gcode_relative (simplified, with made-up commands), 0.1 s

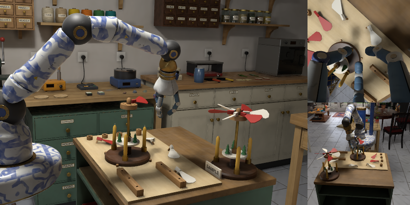R 611 -20 191, 9 29 -95, 17 -95 -27, 31, tips 0 -24 147, 20 12 147, -20 12 146. Base. Camera 0 -1167 519, 43 87 -22, 90 -44 4

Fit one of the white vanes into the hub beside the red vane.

G91 G1 X13.2 Y-0.4 Z-22.0 A1.6 B2.3 C0.7 S31.4
